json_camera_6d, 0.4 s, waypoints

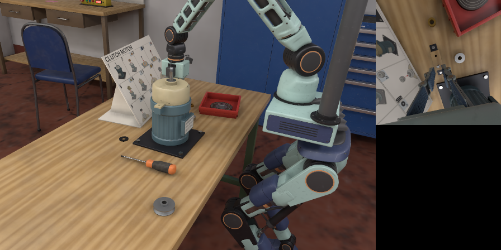R -55 -91 1333, -4 88 47, 90 23 -36, 23. Base. Camera 606, 4 -88 -46
{"arm": {"position": [-0.055, -0.091, 1.333], "rotation": [0.426, -0.405, 0.809, 0.904, 0.232, -0.360], "gripper": 0.023}, "base": [0.000, 0.000, 0.000]}

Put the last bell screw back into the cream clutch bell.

{"arm": {"position": [-0.059, -0.061, 1.348], "rotation": [0.425, -0.406, 0.809, 0.904, 0.232, -0.359], "gripper": 0.023}, "base": [0.000, 0.000, 0.000]}
